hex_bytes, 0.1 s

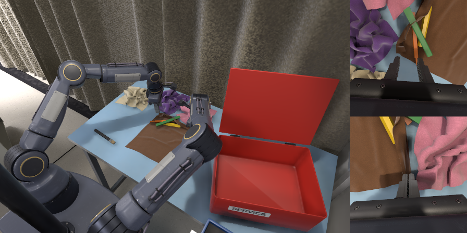R 97 838 733, -2 98 22, 53 -17 83, 1. L -83 773 814, 6 100 7, -16 8 -98, 36. Base. Camera 868, 0 72 70, 100 0 0

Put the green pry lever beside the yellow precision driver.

800800800800800800FFF8078318237E17E0740B62800800800
